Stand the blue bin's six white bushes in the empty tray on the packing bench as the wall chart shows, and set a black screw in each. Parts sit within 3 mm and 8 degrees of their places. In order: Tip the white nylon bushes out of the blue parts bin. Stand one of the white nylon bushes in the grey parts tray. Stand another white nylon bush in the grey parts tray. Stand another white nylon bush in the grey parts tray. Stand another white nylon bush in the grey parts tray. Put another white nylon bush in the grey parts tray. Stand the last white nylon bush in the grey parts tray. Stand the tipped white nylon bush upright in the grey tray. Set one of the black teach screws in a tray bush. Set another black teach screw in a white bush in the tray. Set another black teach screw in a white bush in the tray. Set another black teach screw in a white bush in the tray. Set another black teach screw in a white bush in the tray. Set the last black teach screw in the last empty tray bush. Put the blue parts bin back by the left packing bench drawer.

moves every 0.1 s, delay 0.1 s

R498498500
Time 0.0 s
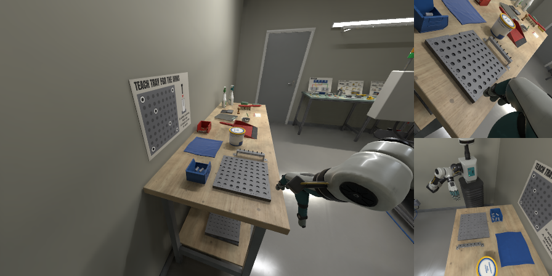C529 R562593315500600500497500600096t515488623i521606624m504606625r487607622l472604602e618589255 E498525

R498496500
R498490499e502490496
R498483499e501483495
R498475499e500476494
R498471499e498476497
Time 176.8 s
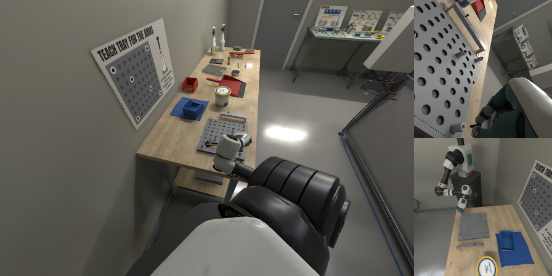C550 R544642347540591503531483594000t515537624i516555626m506544570r490541563l479539556e580616275 E457550

hold
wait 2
Rt500503499m500500499r500500499l500501499
R497500500
R496500501
hold
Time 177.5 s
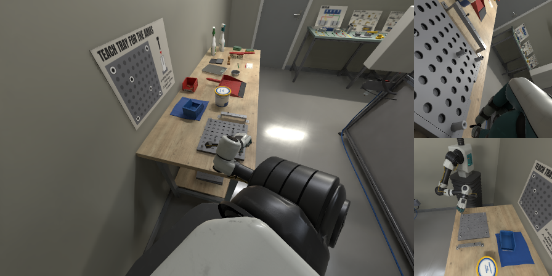C550 R544643347540591503531484594000t515536624i516554626m506544569r490541562l478540556e579617275 E457550

hold
hold
R497501500
R496503501
R496504501
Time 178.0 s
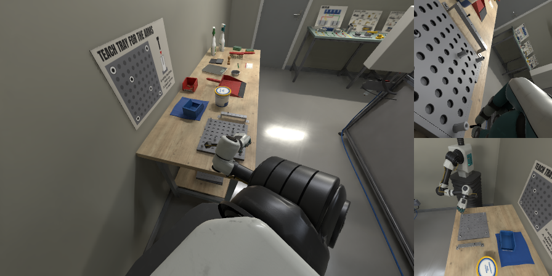C550 R543643347540592503531484594000t515536624i516554626m506544569r490541562l478540556e577619274 E457550

R498503501
hold
R500501500
R500501500499500501500
R500502501498500502500
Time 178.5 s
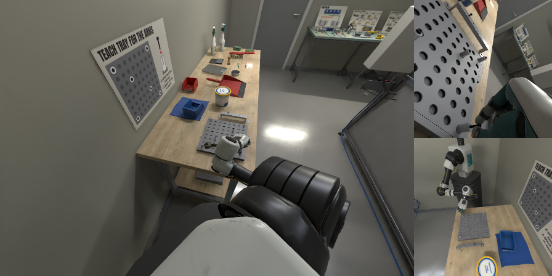C550 R543645348540592502531484594000t515536624i516554626m506544569r490541562l478540556e578618274 E457550

R499502501497500503500
R499503501497500503500
hold
hold
hold
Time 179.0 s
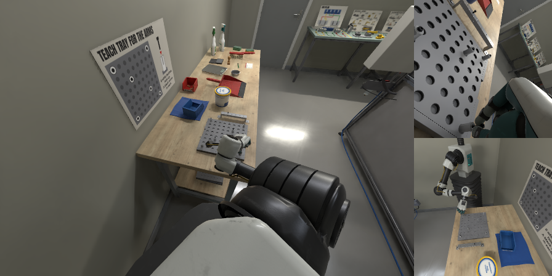C551 R544646348537593499531488594000t515537624i517553626m506544569r490541562l478540556e581615277 E457550

hold
hold
R498499501499500498500
R498499501499500495500
R498500500499500494500
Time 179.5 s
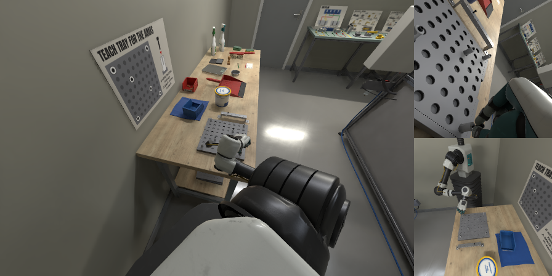C550 R544646348539592498531489594000t515537624i517553626m506544569r490541562l478540556e579617276 E457550

R497500500499500495500
R498500500
R498499500500500498500
hold
hold
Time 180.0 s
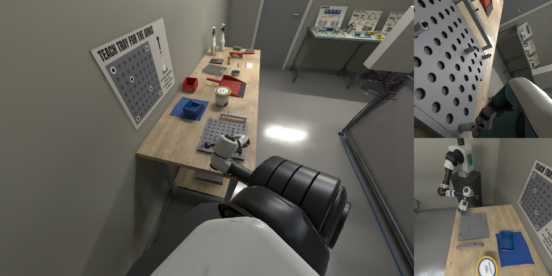C550 R544646348544590498530488594000t515537624i517553626m506544569r490541562l478540556e575620275 E457550

Rt501504499
hold
R499499500
R499499501
R500499501
